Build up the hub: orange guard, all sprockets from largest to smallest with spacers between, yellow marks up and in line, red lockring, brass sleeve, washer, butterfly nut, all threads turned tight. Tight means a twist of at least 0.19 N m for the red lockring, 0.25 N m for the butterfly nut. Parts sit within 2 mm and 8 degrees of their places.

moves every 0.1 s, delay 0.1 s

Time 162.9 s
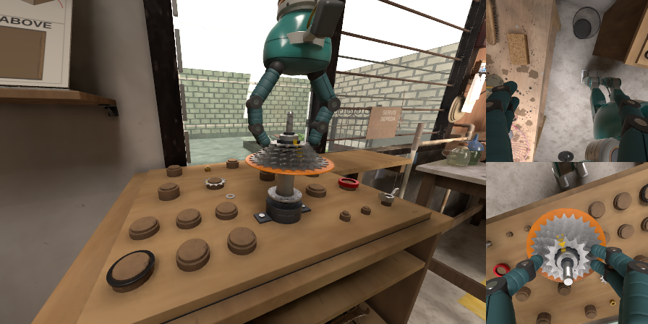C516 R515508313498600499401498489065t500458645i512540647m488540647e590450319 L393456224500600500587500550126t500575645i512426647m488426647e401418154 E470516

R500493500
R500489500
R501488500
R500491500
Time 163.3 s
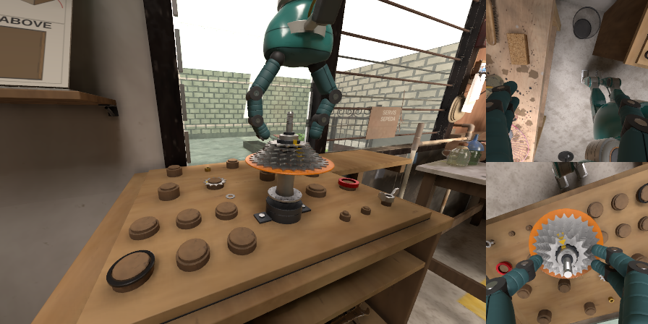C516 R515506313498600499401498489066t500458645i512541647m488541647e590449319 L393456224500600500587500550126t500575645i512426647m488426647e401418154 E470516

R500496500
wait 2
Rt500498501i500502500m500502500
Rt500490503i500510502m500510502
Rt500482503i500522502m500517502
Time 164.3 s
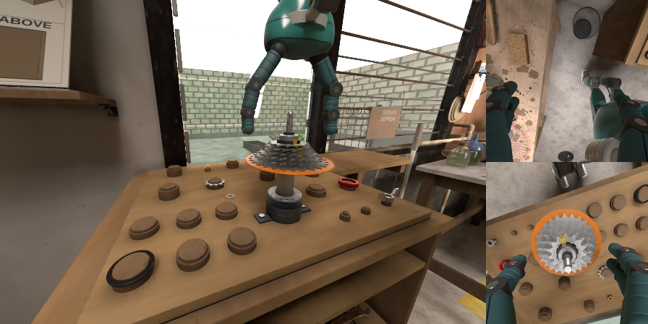C516 R515503313498600499401498489118t500432647i512567648m488566648e590449319 L393456224500600500587500550126t500575645i512426647m488426647e401418154 E470516

Rt500495499m500504499
Rt500498499
R495499497500501500500t500511500i500492500m500492500
R487499492500502500500t500512500i500488500m500488500
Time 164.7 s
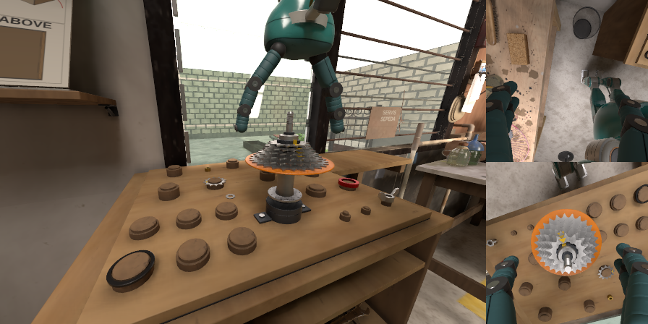C516 R515503313498600499401498489126t500425646i512574647m488573647e590449319 L393456224500600500587500550126t500575645i512426647m488426647e401418154 E470516

R475498485500504500500t500511500i500489500m500489500e471498514
R463496478500506499500t500508499i500489499m500490499e454495519
R457496473500508499500t500506500i500489500m500490500
R456498472500508500500t500505500i500489500m500489500
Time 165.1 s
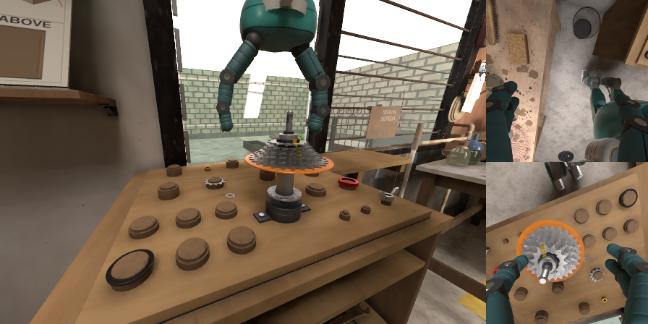C516 R505502307498600499400498495103t500439646i512559647m488559647e578448325 L393455224500600500587500550126t500575645i512426647m488426647e400418154 E470516

R460508475500507500500t500506500i500488499m500488500
R465521478500507500500t500507499i500488495m500489496
R467534479500508500500t500508499i500488489m500489491
R466542479500509500500t500508500i500487486m500487485
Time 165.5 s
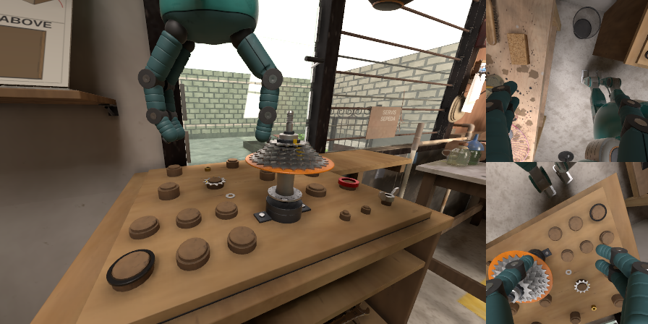C516 R487506297500600500400500506080t500447646i512544645m488545646e554449330 L393455224500600500587500550126t500575645i512426647m488426647e401418154 E470516

R465544478500509500500t500509496i500496493m500490488
R468541479500508500500t500509492i500496494m500496493e456522497
R474534483500506501500t500509489m500499498e464517494
R481525488500505501500t500510490i500501500m500501500
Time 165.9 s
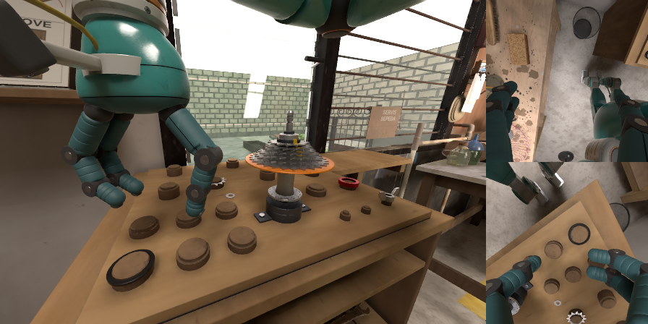C516 R473524288501600500402501519057t500458641i512533633m488531631e533459330 L393455224500600500587500550126t500575645i512426647m488426647e401418154 E470516

R489514493t500506499i500499500m500498499
Rt500497502i500499499m500500499
R499501500t500500498i500499499
Rt500501497m500499500
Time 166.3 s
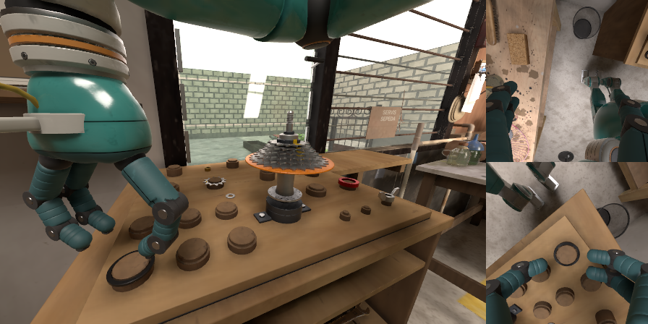C516 R467531284500600500403500524048t500466635i512531631m488531630e526463329 L393455224500600500587500550126t500575645i512426647m488426647e401418154 E470516

Ri500499500m500498500
R501503501500503500500t500500498m500500501
R501510502500506500500t500501498i500501500
R502515502500508500500t500501498i500501500m500501500
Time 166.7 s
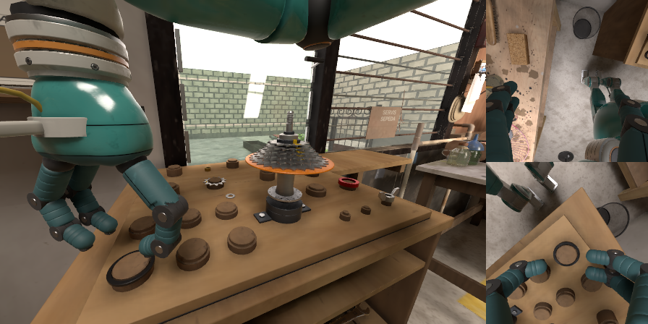C516 R467532285500600500404500526047t500467631i512530631m488530631e526463329 L393455224500600500587500550126t500575645i512426647m488426647e401418154 E470516

R501516502500508500500
R500514502500506500500
R500512501
R501509500
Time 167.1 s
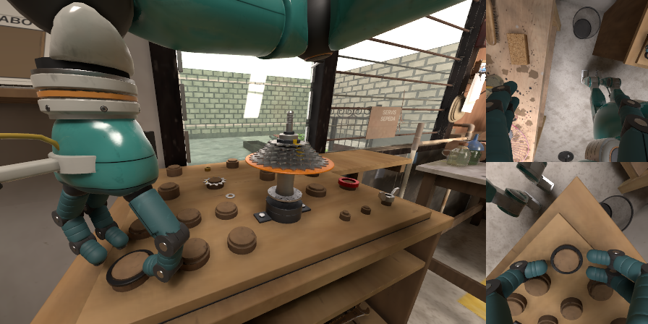C516 R468538285500600500407500536046t500468630i512531631m488531631e527467329 L393455224500600500587500550126t500575645i512426647m488426647e401418154 E470516

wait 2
Rt500502500i500498500m500498500
Rt500501500
Rt500502500
hold
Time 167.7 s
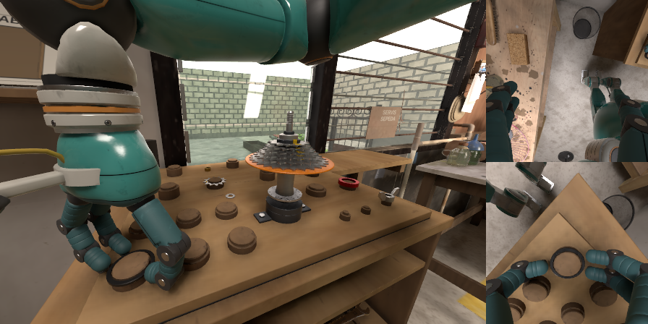C516 R468540285500600500407500536043t500469630i512529631m488529631e527469329 L393455224500600500587500550126t500575645i512426647m488426647e401418154 E470516

Rt500505499i500496500m500496500
Rt500511499i500489500m500489500
Rt500502499i500498499m500499499
Rt500503498i500498498m500499498
Rt500502498i500500498m500500498
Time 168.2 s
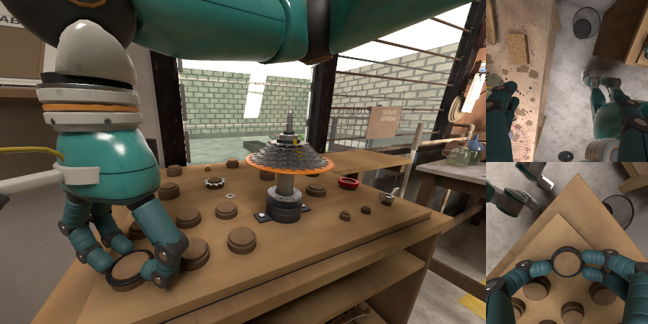C516 R468540285500600500407500536036t500473630i512526631m488526631e527469329 L393455224500600500587500550126t500575645i512426647m488426647e401418154 E470516

Rt500503499i500498499m500498499
Rm500498500
R500499500
R500497500
